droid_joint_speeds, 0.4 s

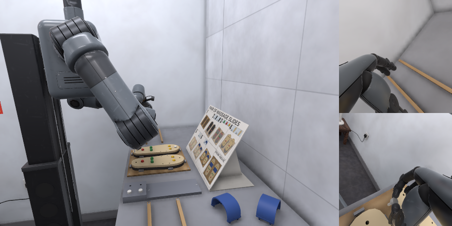R joints 28 31 -82 117 48 -52 -27, 237 99 87, -2 3 -100, -35 93 4, 2, tips 17 32 107, 25 57 110, 6 44 64, -13 42 57. L joints -28 30 -10 128 -13 -86 79, 359 401 159, -1 0 -100, -47 -88 0, 96, tips 16 13 122, 29 -106 123, 6 -107 125, -13 -40 67. Torso joints 817. Base. Camera 174 -812 479, 26 94 -23, 96 -27 -3

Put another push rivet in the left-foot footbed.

[-0.11, -0.63, 0.03, -0.57, -0.50, 0.02, 0.54, 1.00, 0.000, 0.000, 0.000, 0.000, 0.000, 0.000, 0.000, 0.000, 0.000, 0.000, 0.000, 0.000, 0.00, 0.00, 0.00, 0.00, 0.00, 0.00, 0.00, 0.00, 0.000, 0.000, 0.000, 0.000, 0.000, 0.000, 0.000, 0.000, 0.000, 0.000, 0.000, 0.000, 0.000, 0.000, 0.000, 0.000]
